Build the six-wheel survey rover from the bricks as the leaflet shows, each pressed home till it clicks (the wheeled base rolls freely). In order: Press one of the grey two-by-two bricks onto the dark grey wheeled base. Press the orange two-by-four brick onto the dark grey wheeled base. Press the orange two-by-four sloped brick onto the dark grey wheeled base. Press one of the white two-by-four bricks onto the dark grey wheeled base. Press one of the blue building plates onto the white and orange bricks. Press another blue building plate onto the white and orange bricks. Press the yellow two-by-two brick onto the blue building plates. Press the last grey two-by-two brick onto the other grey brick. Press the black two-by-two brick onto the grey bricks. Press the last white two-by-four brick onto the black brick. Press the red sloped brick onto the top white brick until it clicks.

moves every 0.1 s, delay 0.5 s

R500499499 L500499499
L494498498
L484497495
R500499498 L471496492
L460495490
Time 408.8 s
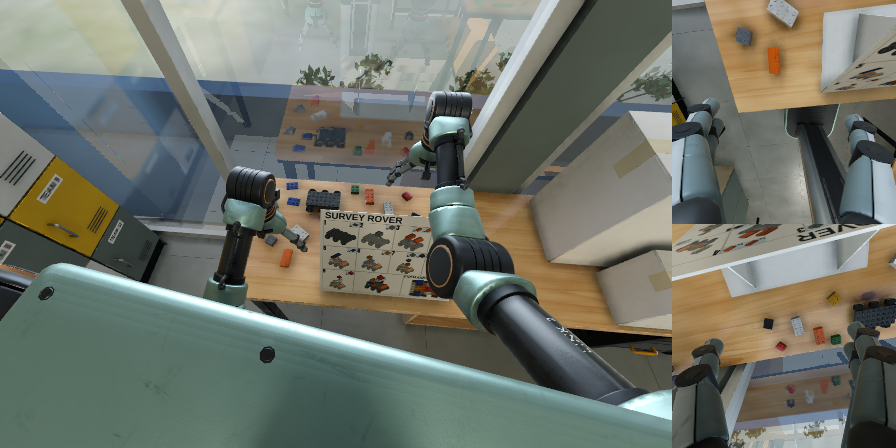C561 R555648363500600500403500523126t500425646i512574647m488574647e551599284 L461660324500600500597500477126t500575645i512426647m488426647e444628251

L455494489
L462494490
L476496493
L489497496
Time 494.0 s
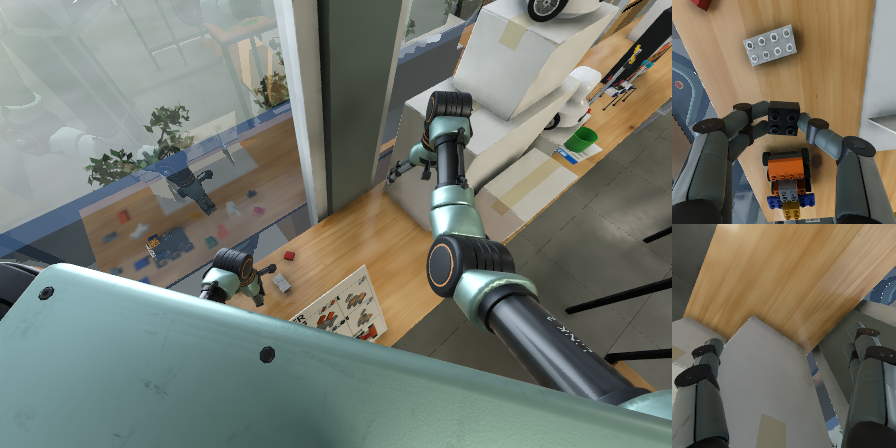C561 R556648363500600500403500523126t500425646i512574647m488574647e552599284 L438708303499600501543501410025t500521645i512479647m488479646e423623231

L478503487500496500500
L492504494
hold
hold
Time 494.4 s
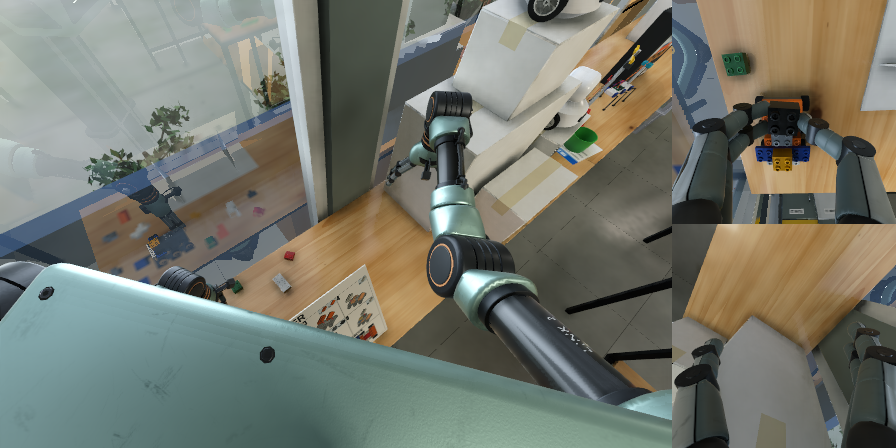C561 R556648363500600500403500523126t500425646i512574647m488574647e552599284 L414704289499600502554502416025t500521645i512479647m488479646e395606225

hold
hold
hold
L502504499501500501500
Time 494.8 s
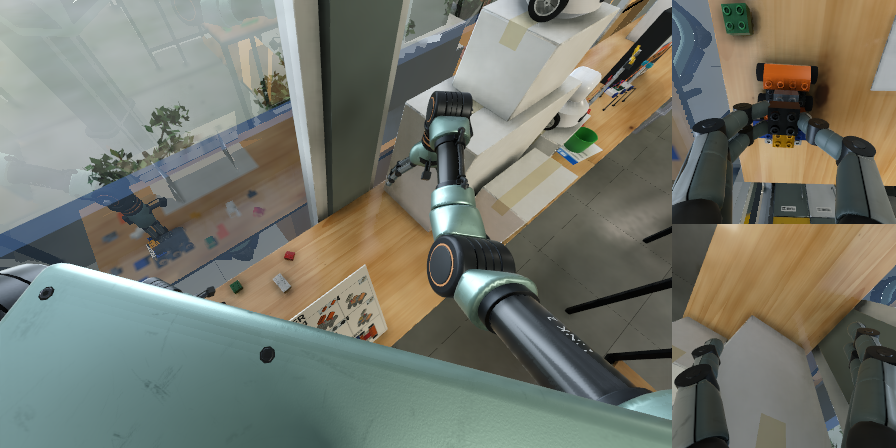C561 R556648363500600500403500523126t500425646i512574647m488574647e552599284 L405704284499600502558502419025t500521645i512479647m488479646e385596225

L503507499502500501500
L503507499
L502504499
L501504499
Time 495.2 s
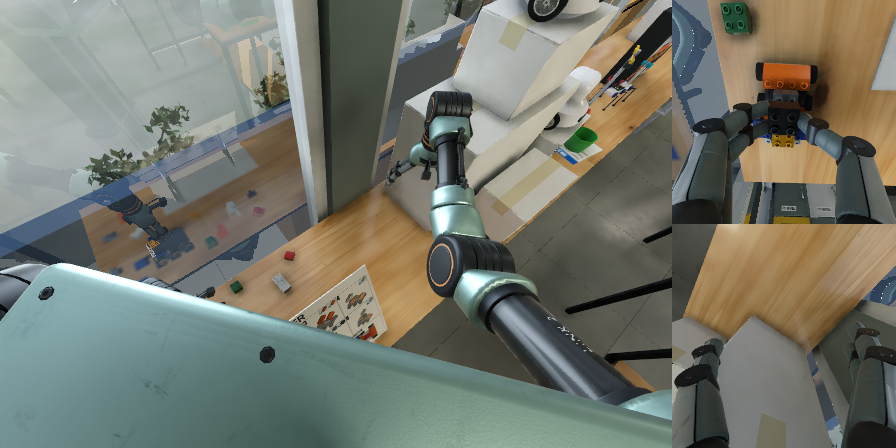C561 R556648363500600500403500523126t500425646i512574647m488574647e552599284 L405704284499600502558502419025t500521645i512479647m488479646e385596225

L500504499
L500505500
L501506499
L500508499
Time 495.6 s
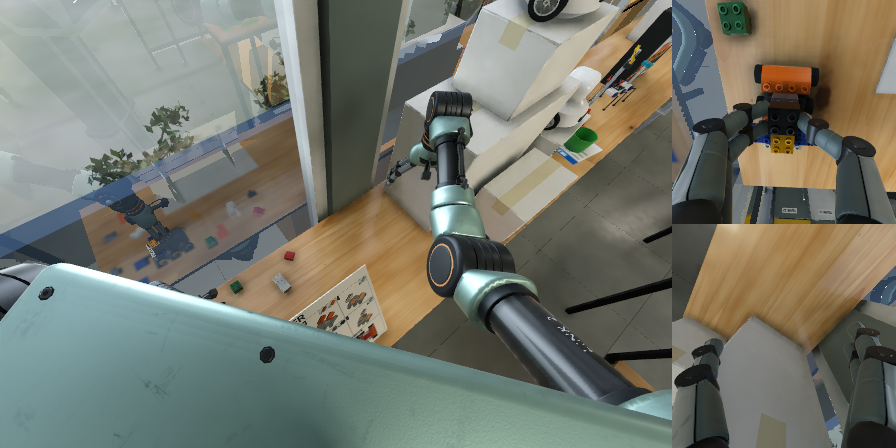C561 R556648363500600500403500523126t500425646i512574647m488574647e552599284 L406707284498600503558504419025t500521645i512479647m488479646e388598223

L499509499
L499508498
hold
hold
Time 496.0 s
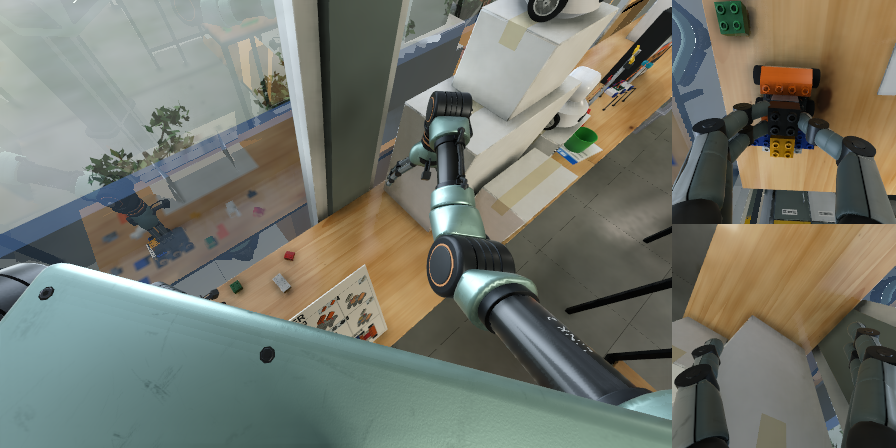C561 R556648363500600500403500523126t500425646i512574647m488574647e552599284 L406709285498600503558504419025t500521645i512479646m488479646e389600223

hold
L497505498
L497502498t500480491i500517494m500517494
L498500498t500493498i500506499m500506499
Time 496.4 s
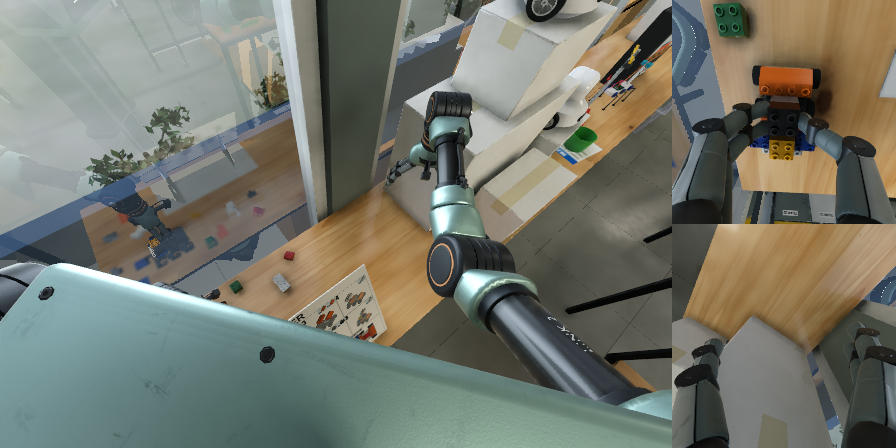C561 R555648364500600500403500523126t500425646i512574647m488574647e551599285 L406710285498600504558504418025t500520644i512478646m488478646e390601224

L499498499t500501500i500499500m500499500
Lt500501500i500498500m500498500
L500497499t500502500i500497500m500497500
L500488499t500503500i500496500m500496500
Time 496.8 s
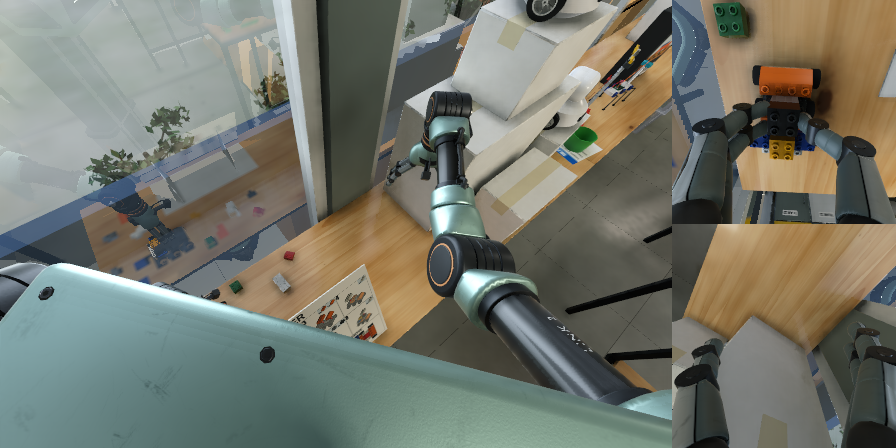C561 R555648363500600500403500523126t500425646i512574647m488574647e551599285 L406709285498600503558504419025t500521644i512479646m488478646e390601224

L503479500t500507500i500494500m500494500
L515474508500499500500
L529476517500498500500
L540490526500497500500t500510501i500490500m500490500
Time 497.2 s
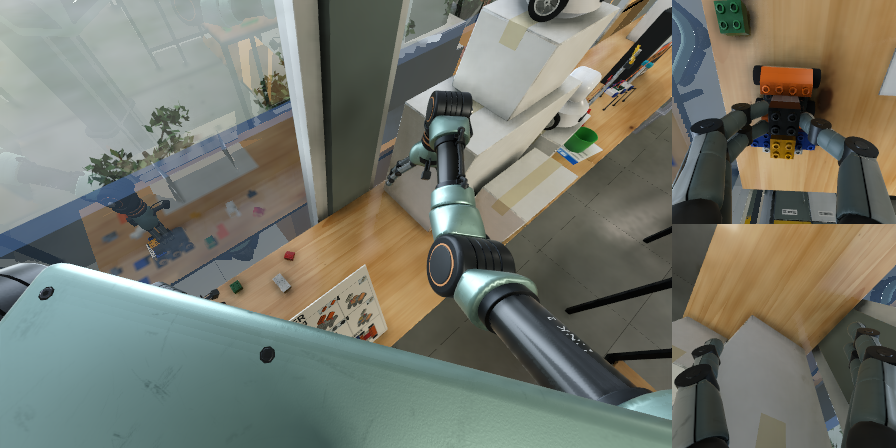C561 R556648363500600500403500523126t500425646i512574647m488574647e552599284 L406709285498600503558503419030t500524645i512477647m488477646e390600223

L546507529499497500500t500517501i500482500m500482500
L550516531499496499500t500517500i500483500m500483500
L550518532499496499500
L548518531499496500500
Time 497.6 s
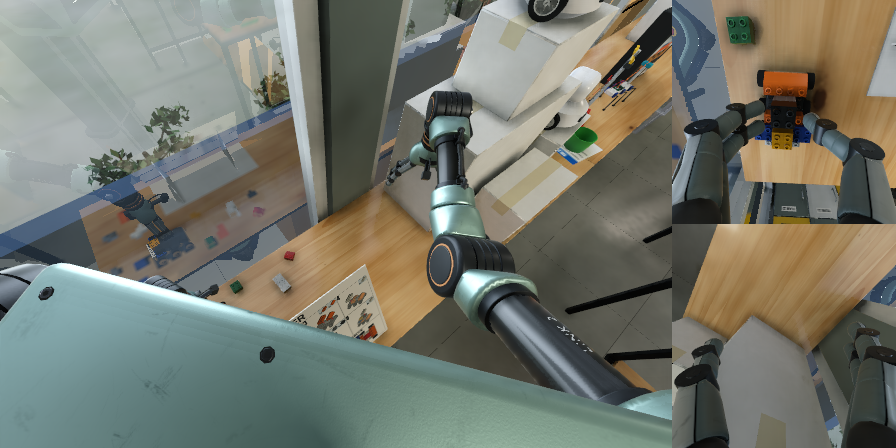C561 R556648363500600500403500523126t500425646i512574647m488574647e552599284 L410701287498600503559504419041t500530645i512471647m488471646e386596224

L547519530499497500500t500502500
L549520531499496499500
L545519528
L534517521500497500500
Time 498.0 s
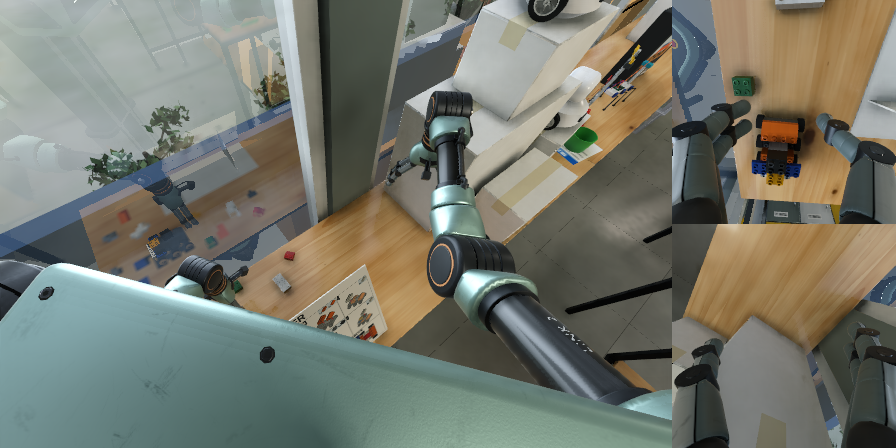C561 R556648363500600500403500523126t500425646i512574647m488574647e552599284 L425703298499600502562503422069t500544646i512457647m488457647e404613226

L518515510500498500500
L505508502
hold
hold
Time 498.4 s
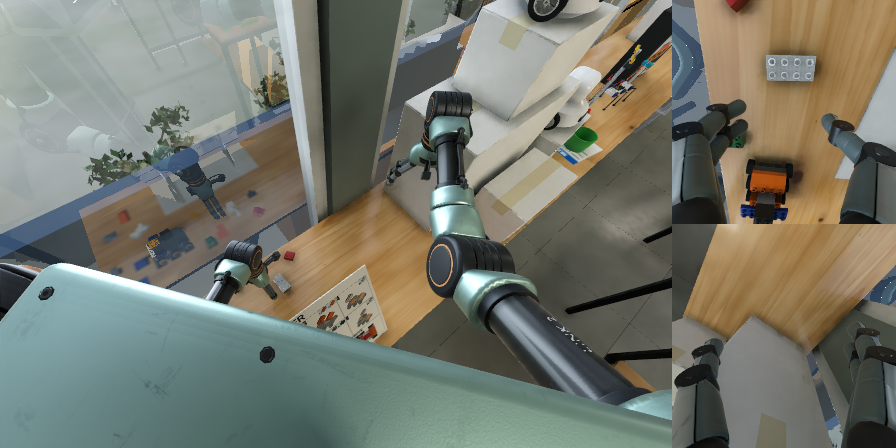C561 R556648363500600500403500523126t500425646i512574647m488574647e551599284 L444711311500600500566500425079t500549645i512453647m488453646e429626237

L500499499
L501500500
L501505500
L500511499
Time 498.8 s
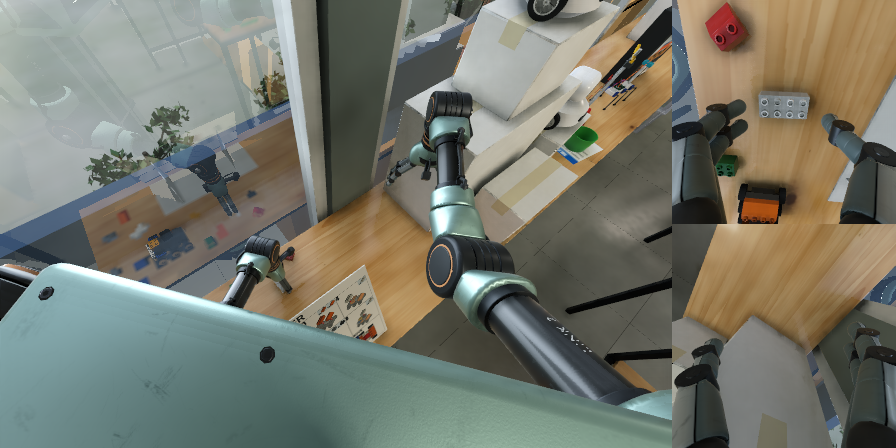C561 R556648363500600500403500523126t500425646i512574647m488574647e551599284 L454717317500600500568500427079t500549645i512453647m488453646e438628245

L499516499
L500517499t500495500i500504500m500504500
L500514499t500494500i500505500m500505500
L500510499m500505500
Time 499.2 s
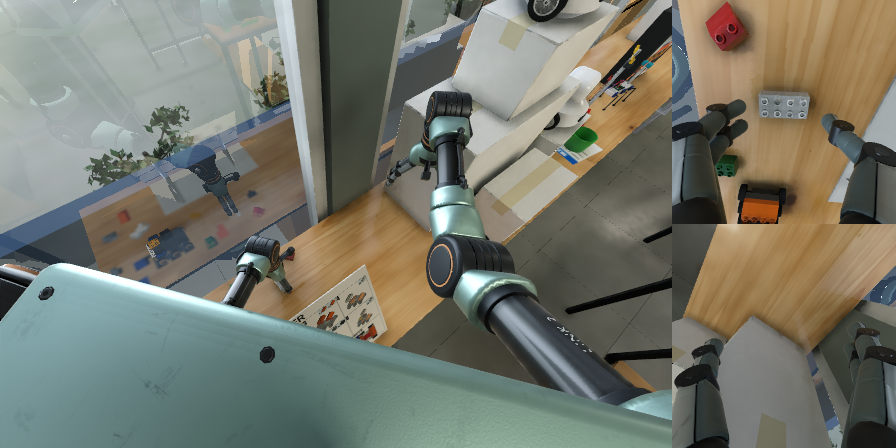C561 R556648363500600500403500523126t500425646i512574647m488574647e551599284 L454718317500600500568500427079t500549645i512453647m488453646e439628245

L500505499t500496500i500505500m500505500
Lt500496500i500505500m500505500
Lt500495500i500505500m500505500
Lt500495500i500505500m500505500
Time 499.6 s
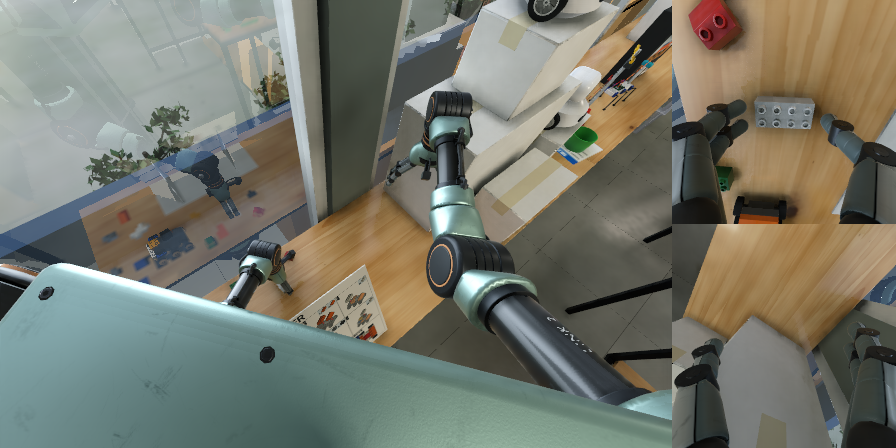C561 R556648363500600500403500523126t500425646i512574647m488574647e551599284 L454724317500600500568500427075t500547645i512454647m488454646e440628248

Lt500495500i500505500m500505500
Li500504500m500503500
Lt500484497i500512498m500512498
Lt500473493i500520496m500520496
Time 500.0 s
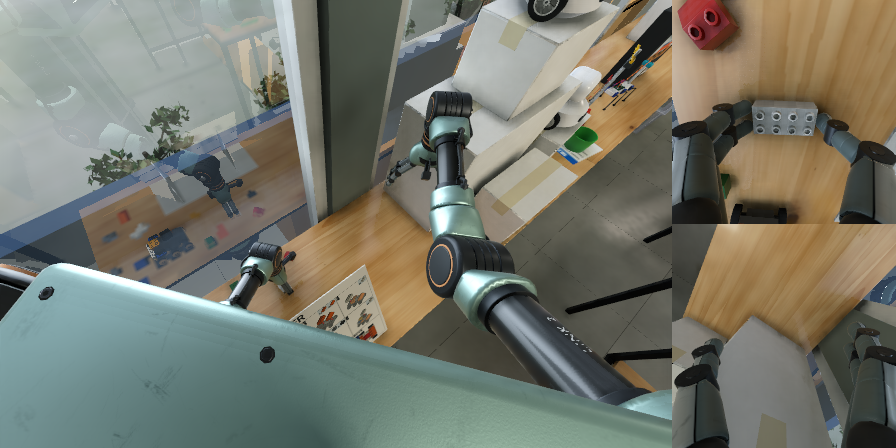C561 R556648363500600500403500523126t500425646i512574647m488574647e551599284 L454727317500600500568500427066t500542645i512459647m488459646e440628249

L500498499t500469491i500523495m500523495
L500489499t500469491i500525495m500525495
L498478497i500525494
L485468489
L470465479500501500500
L458468471500503500500
L453473468500504500500
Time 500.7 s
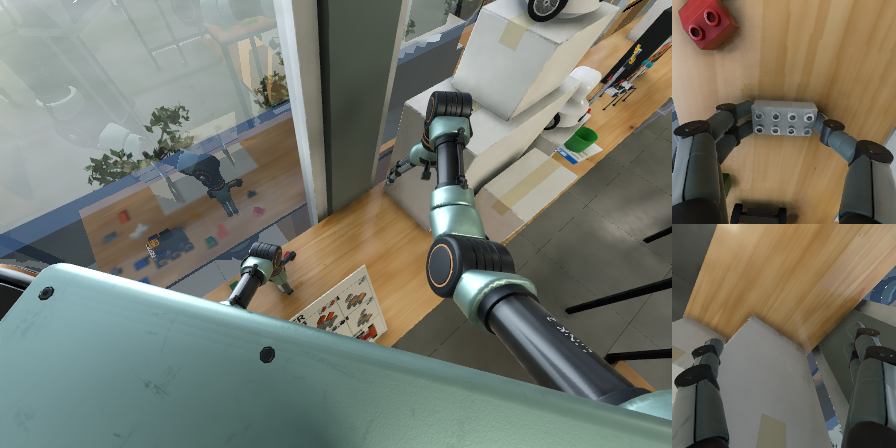C561 R556648363500600500403500523126t500425646i512574647m488574647e551599284 L454726317500600500568500427057t500537645i512463647m488463646e440628249

L451477467500504500500
L451478467500504500500
L452478468500504500500
L452478467500504501500
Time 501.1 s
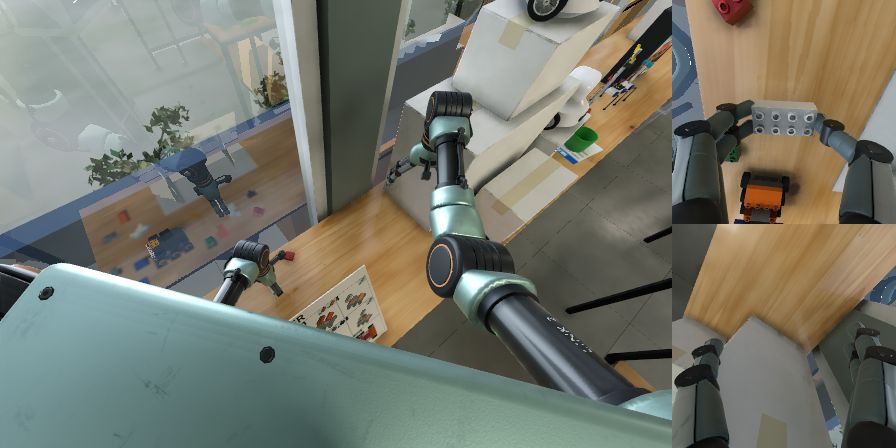C561 R555648363500600500403500523126t500425646i512574647m488574647e551599284 L446714312500600500568500426057t500537645i512463647m488463646e432627240

L451480466500504501500
L454486467500504500500
L470498478
L487510490500502500500
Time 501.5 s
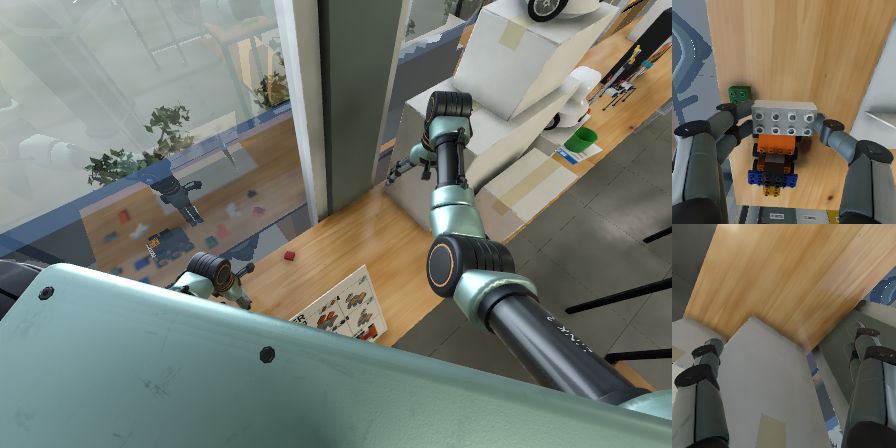C561 R556648363500600500403500523126t500425646i512574647m488574647e552599284 L427704299500600501563500423057t500537645i512463647m488463646e409617229

L498510497
hold
hold
hold
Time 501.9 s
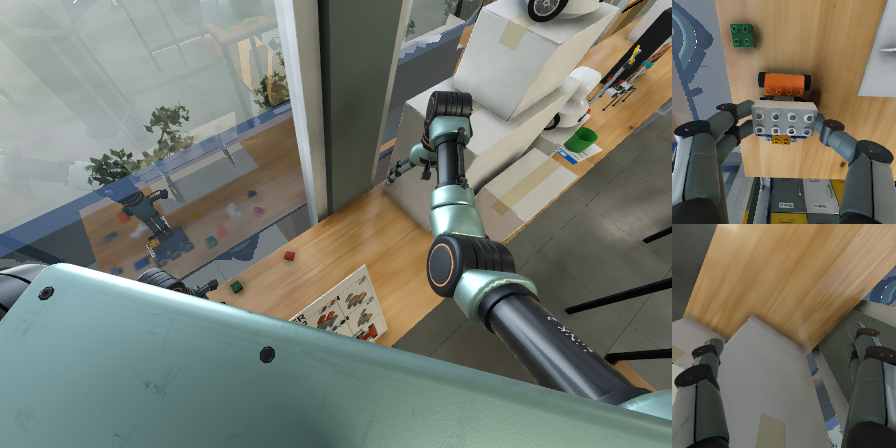C561 R556648363500600500403500523126t500425646i512574647m488574647e552599284 L407698286499600501559501419057t500537645i512463647m488463646e383593227

L499501499
L499503500500499500500
L500504500
L501504499
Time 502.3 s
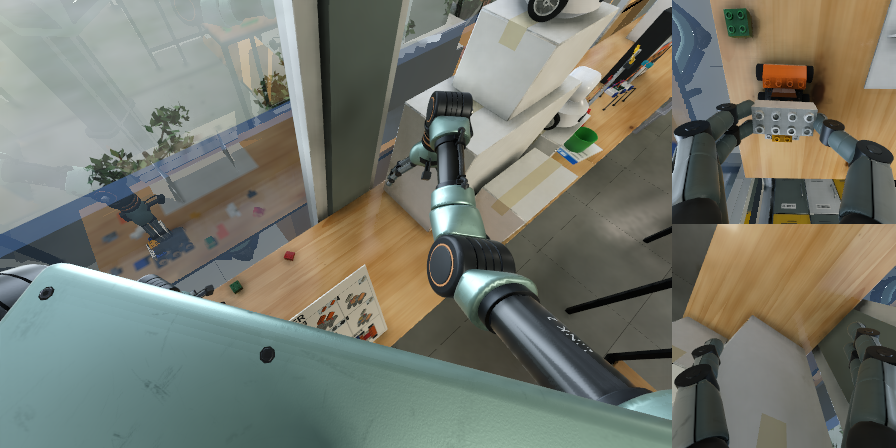C561 R556648363500600500403500523126t500425646i512574647m488574647e552599284 L406701284499600501558501418057t500537645i512463647m488463646e382593226

L502503499
L501503499
L500505499
L500507498
